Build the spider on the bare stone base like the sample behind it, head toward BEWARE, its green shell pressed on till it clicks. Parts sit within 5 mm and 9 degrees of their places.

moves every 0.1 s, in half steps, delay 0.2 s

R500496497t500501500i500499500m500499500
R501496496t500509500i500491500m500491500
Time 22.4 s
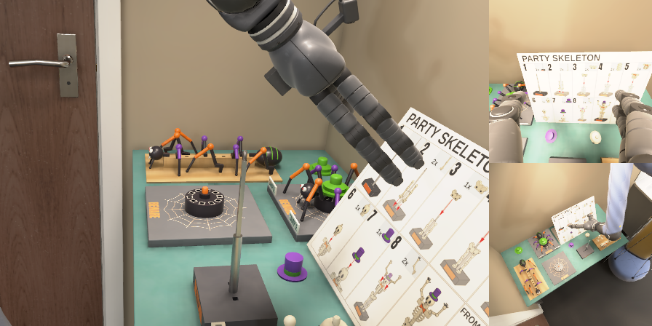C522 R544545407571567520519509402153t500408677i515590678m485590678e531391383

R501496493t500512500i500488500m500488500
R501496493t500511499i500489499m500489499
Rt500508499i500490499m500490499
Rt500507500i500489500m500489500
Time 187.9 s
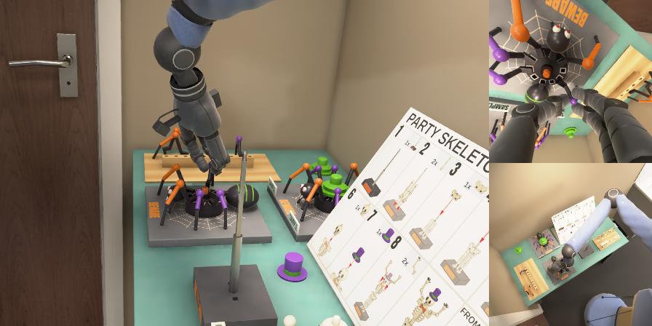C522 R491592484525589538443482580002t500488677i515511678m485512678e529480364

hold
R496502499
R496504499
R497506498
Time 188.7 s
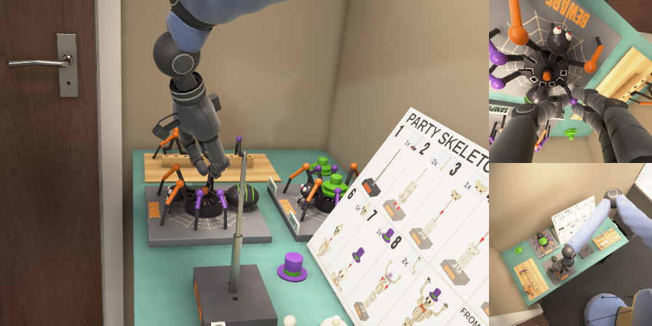C522 R491593483525589538443482580002t500488677i515511678m485512678e529480365

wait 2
Rt500499499i500502500m500501499
Rt500493500i500507501m500506500
Rt500490500i500510500m500509500
Rt500491500i500510500m500508500
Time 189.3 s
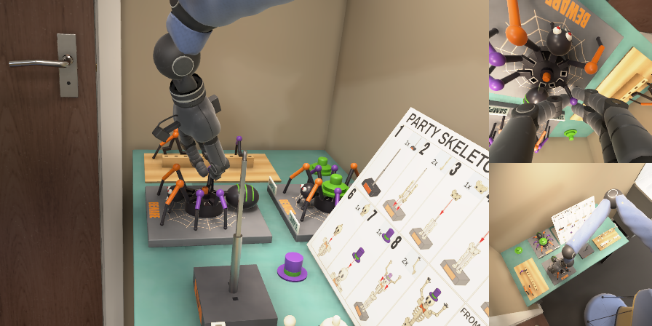C522 R491594483525589538443482580003t500487676i515511678m485513678e528480365

Ri500506500m500505500
Rm500502500
hold
hold
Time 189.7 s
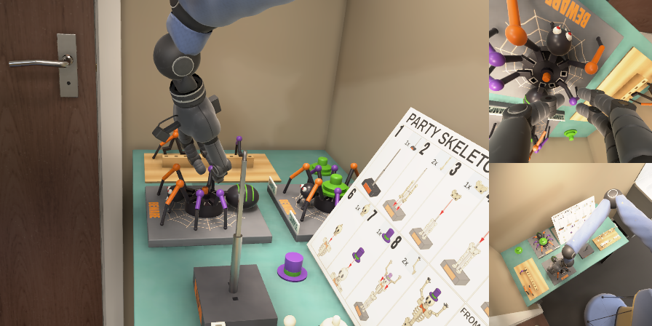C522 R491594483525589538443482580022t500477676i515522678m485521678e528480365

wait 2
R495488496
R494478495500498500500
R491464495
R486454499497494500500
R485456513494486501500
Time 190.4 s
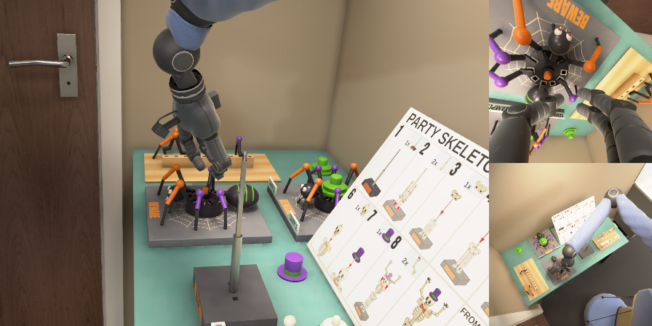C522 R491591483524589539442482579022t500477676i515522678m485521678e529479364

R483466528493480502500
R483478538493472502500
R482484542492468501500e499484527
R484488543492466504500
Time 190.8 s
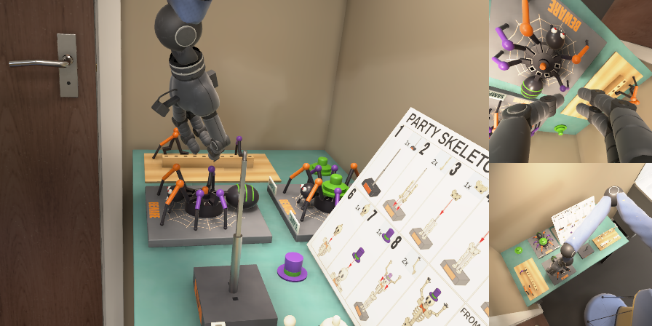C522 R488583487519591538433484572022t500477676i515522678m485521678e529475366

R486492545492464504500
R486496545495464503500
R487496546498466503500
R486498545498464503500
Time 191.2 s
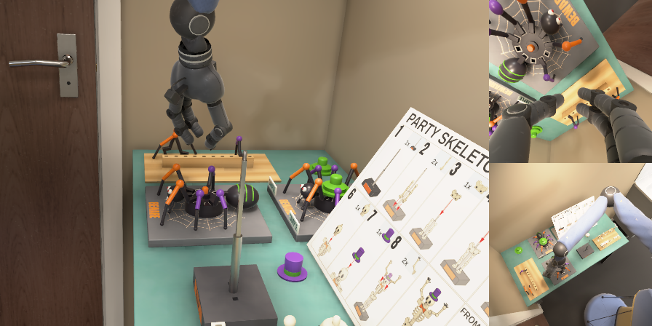C522 R484582497507593535416486553022t500477676i515522678m485522678e528472373

R486498545499464504500e493496532
R487498546501466506500
R487496546501464506500
R486498545502464504500
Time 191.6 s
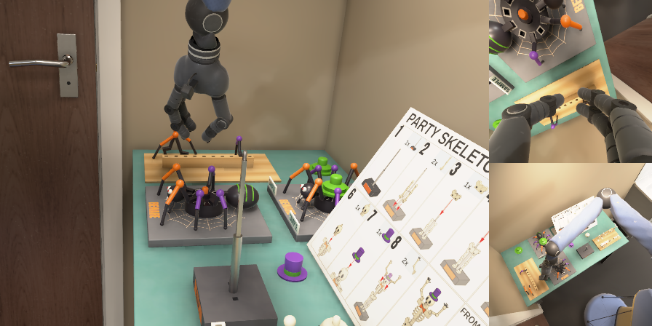C522 R482582507494594534405484528022t500477676i515522678m485522678e527471380

R484498546503466505500
R486498545503466505500
R486498545505464504500
R487500543506466505500
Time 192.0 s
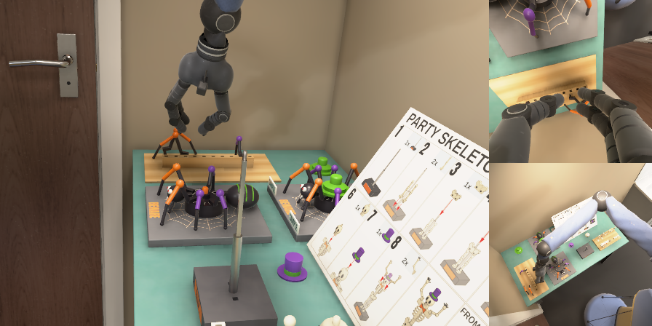C522 R479582517481593531402480501022t500477676i515522678m485522678e525471389

R485504542508468506500e486502545
R485506539506472505500
R483508538508476503500
R482512536506484502500
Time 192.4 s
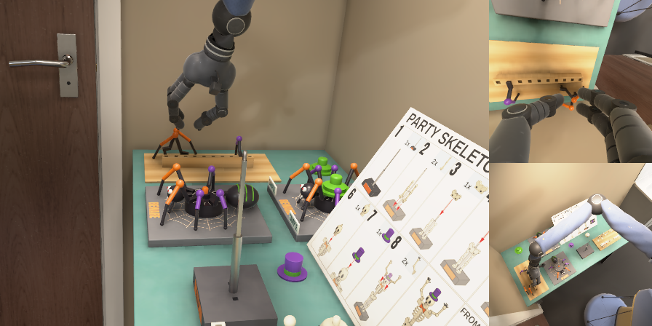C522 R476583527470591529406476475022t500477676i515522678m485522678e521471398

R483516532503490502500
R486516522
R489516511
R491512505
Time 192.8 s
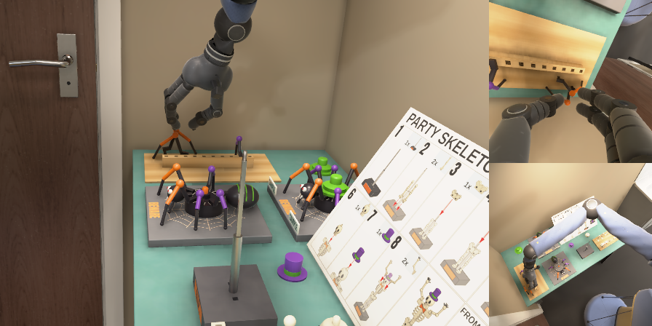C522 R472587535464589528410475463022t500477676i515522678m485522678e518473407

R493510502
R493506502
hold
R497498500
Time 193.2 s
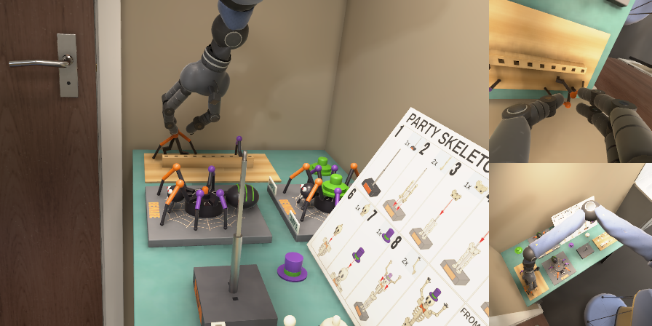C522 R471590536464589528410475464022t500477676i515522678m485522678e516476409

hold
R497498500
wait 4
R496500499
R494504501
R492510504
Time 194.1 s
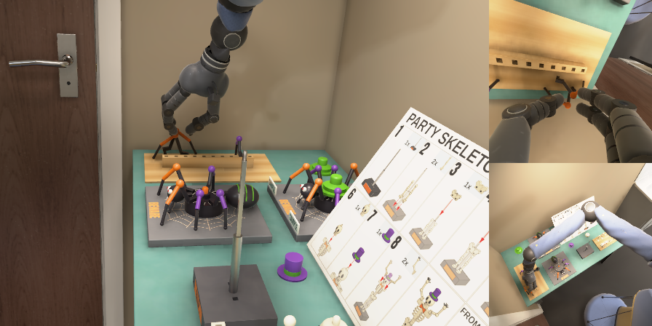C522 R471590536464589528410475464022t500477676i515522678m485522678e516476409

R491516505
R491516505
R492512504
R493506502
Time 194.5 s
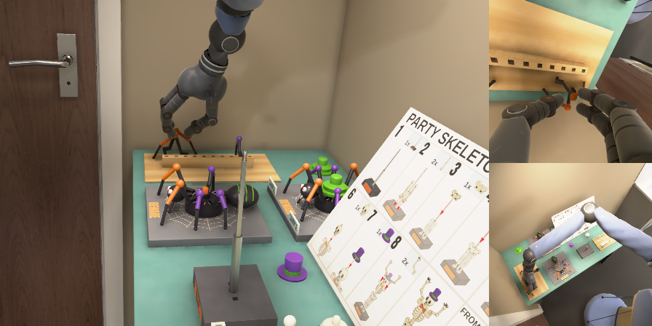C522 R470593537464589528410475464022t500477676i515522678m485522678e515478410

R494504501
hold
hold
hold
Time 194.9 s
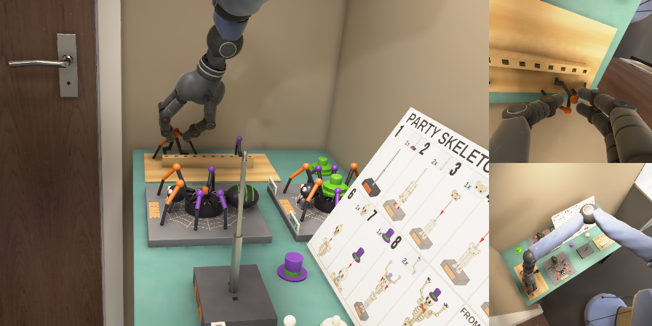C522 R469595538464589528410475464022t500477676i515522678m485522678e515479411

Rt500504500i500495500m500495500
hold
Rt500504500i500495500
Rt500504500i500495500m500495500
Rt500504500i500495500m500495500
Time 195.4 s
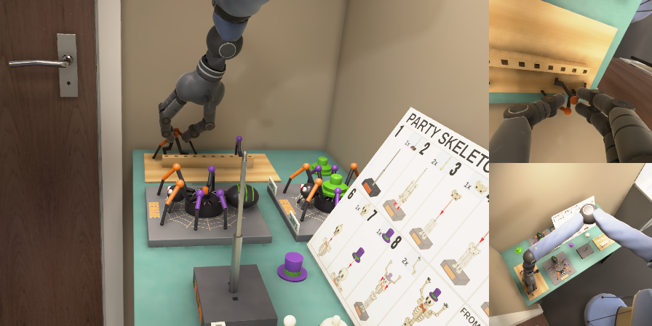C522 R469596538464589528410475464016t500480676i515519678m485518678e515480412

Rt500504500i500495500m500495500
Rt500504500i500495500m500495500
Rt500504500i500495500m500495500
Rt500504500i500495500m500495500
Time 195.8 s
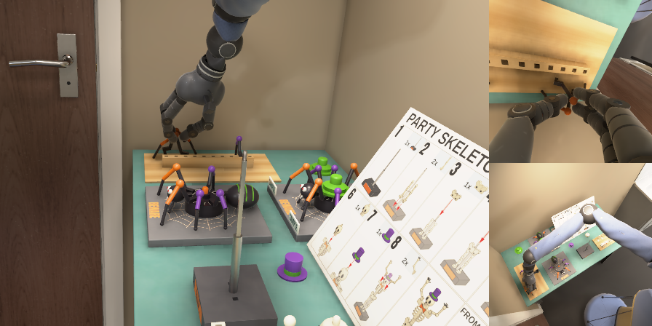C522 R469596538464589528410475464006t500484676i515513678m485513678e515480412

Rt500501499i500499499m500499499
hold
hold
hold
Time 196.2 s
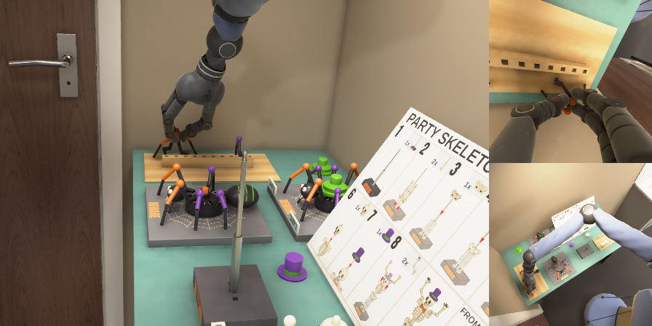C522 R469595538464589528410475464001t500487677i515510679m485511679e515480412

hold
R496492499
R498488499
R498484499
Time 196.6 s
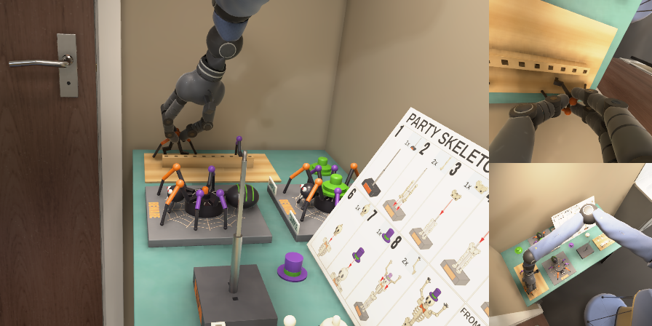C522 R469595538464589528410475464002t500486676i515511678m485511678e515480412

R496480499
R497476500
R497472500
R497470500
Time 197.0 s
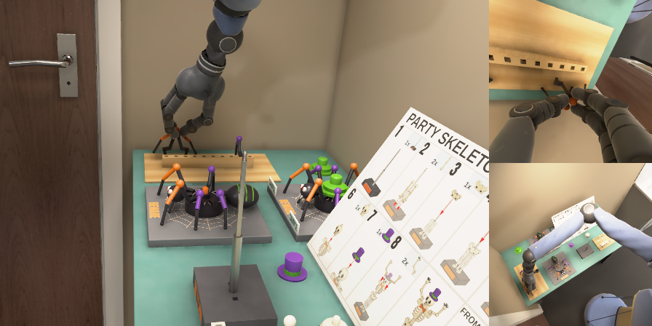C522 R469592538464589528410475464002t500486676i515511678m485511678e515478411

R497472500
R498478499
R498486499e499490504
R498492499
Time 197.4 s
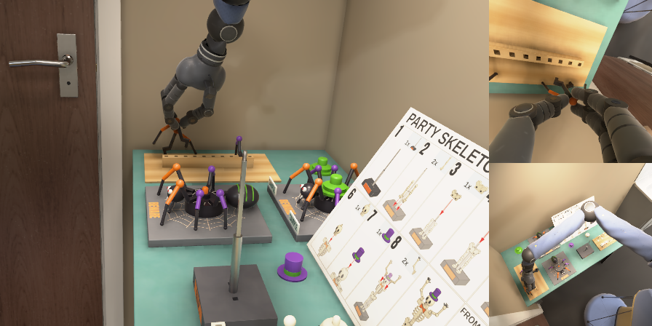C522 R469587538464589528410476464002t500486676i515511678m485511678e516475410

hold
hold
R497486500
R497476498
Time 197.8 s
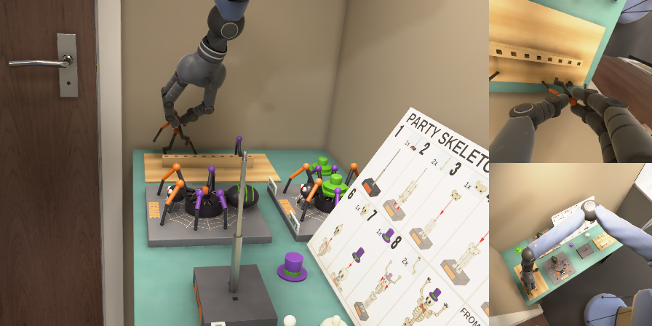C522 R469586538464589528410475464002t500486676i515511678m485511678e516473410

R504466485498504499500
R511460476496508499500
R513466470490516500500
R513480467486524499500
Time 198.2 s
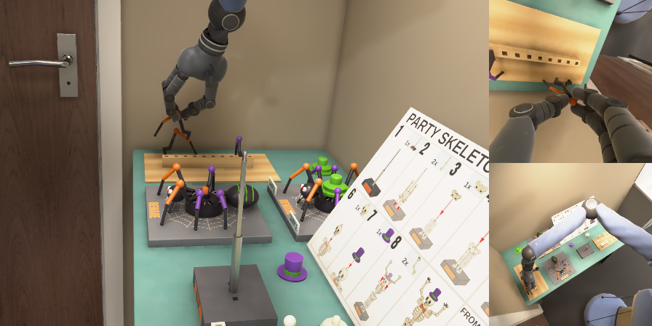C522 R470580536465589528409476466002t500486676i515511678m485511678e517471408

R513488470484530498500
R511490473484532498500
R511492476484532498500
R511492476484532498500e500490500
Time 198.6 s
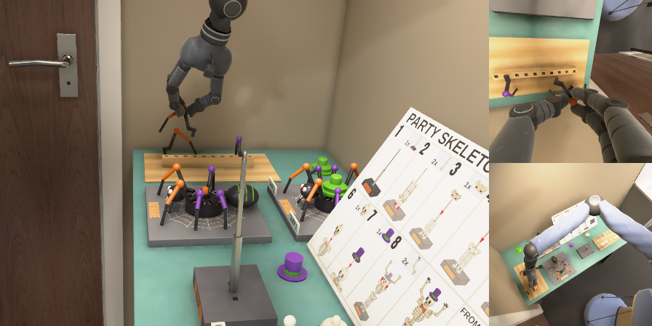C522 R474576529471592525404474487002t500486676i515511678m485511678e519468404

R511494473485534496500
R511494473485534496500
R511496473485534496500
R510496475485534496500
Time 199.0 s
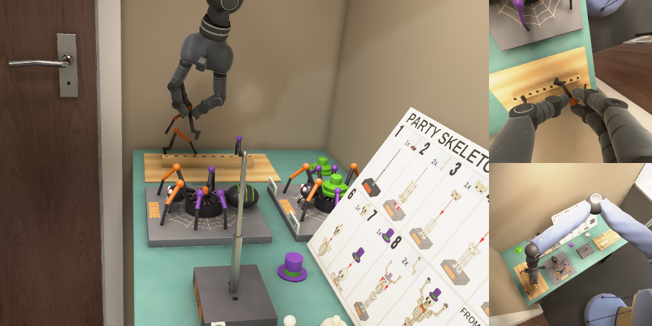C522 R477575523479595522404476515002t500486676i515511678m485511678e520466402

R510496475488534496500
R510494475489534494500
R511494473489534494500
R510494475489534494500e499492502
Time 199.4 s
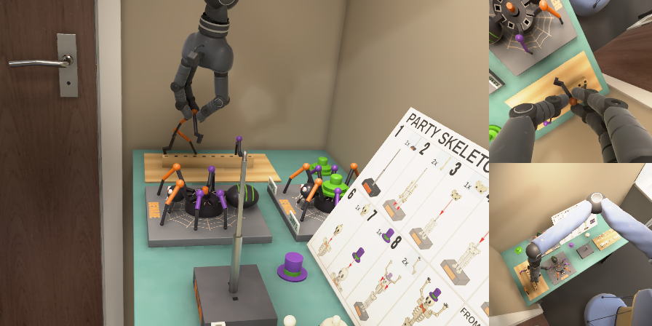C522 R481575517487598517411481542002t500486676i515511678m485511678e521466401

R511496476491534493500
R511496476491534493500
R508496473492536494500
R510494475493536492500e499466507
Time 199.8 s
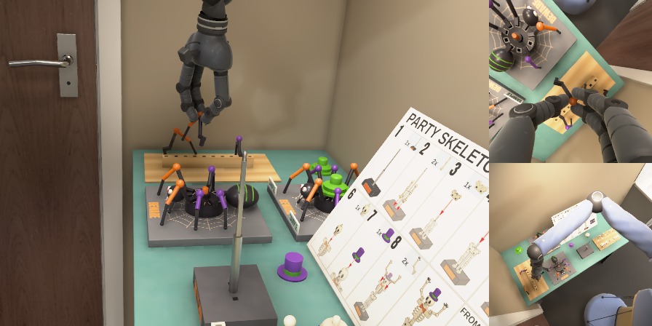C522 R484575511495599513425488565002t500486676i515511678m485511678e521464401

R511496473493534492500
R510492475495534491500
R510494475495536491500
R511496476495536491500
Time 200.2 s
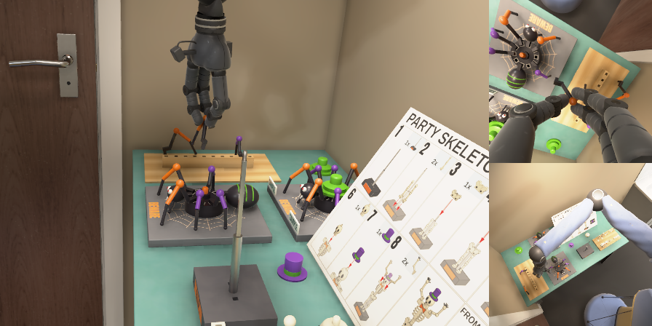C522 R487574505503600508446495584002t500486676i515511678m485511678e521460401

R511496473496536492500
R511496473497534490500
R510496475499534489500
R510496475499536489500
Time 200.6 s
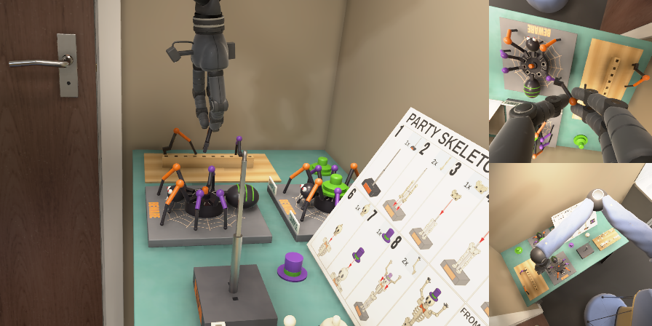C522 R490574499511599504471500596002t500486676i515511678m485511678e521460401

R510496475499536489500
R510498475499534489500
R510500475500534487500
R511502473503534487500
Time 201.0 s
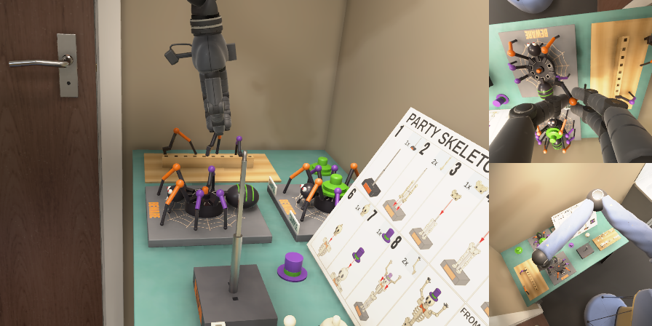C522 R493573494520598499498502600002t500486676i515511678m485511678e521460401

R511504473503534487500
R510506475503534487500e470370548
R508512476501530488500e465368554
R513512474504528488500
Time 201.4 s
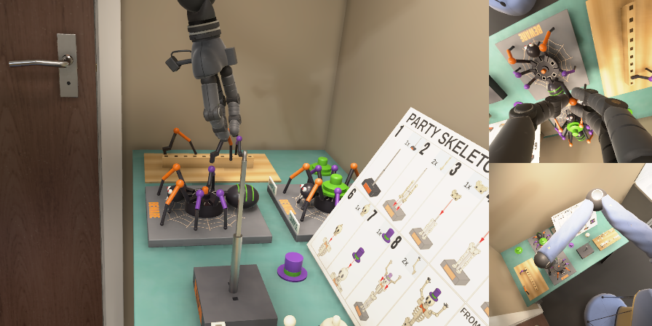C522 R496575488527596495524499597002t500486676i515511678m485511678e520459402

R509522479503520492500
R508534481501514496500
R506530489
R500522497
